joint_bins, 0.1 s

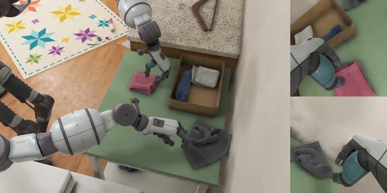R joints 95 45 -70 86 23 -46 59, 983 -252 113, 44 0 -90, 90 1 44, 30, tips 21 33 153, 30 83 155, 6 83 155. L joints 114 37 -92 88 74 -75 52, 804 121 70, -37 1 -93, -93 3 37, 31, tips 21 -32 153, 30 -84 155, 6 -84 154. Torso joints 407. Camera 1004 -855 1079, -16 63 -76, 97 23 -1

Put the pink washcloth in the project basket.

128 128 128 128 128 128 128 65 128 128 128 128 128 128 128 128 128 128 128 128 128 128 128 128 105 128 130 128 128 126 128 128 126 128 128
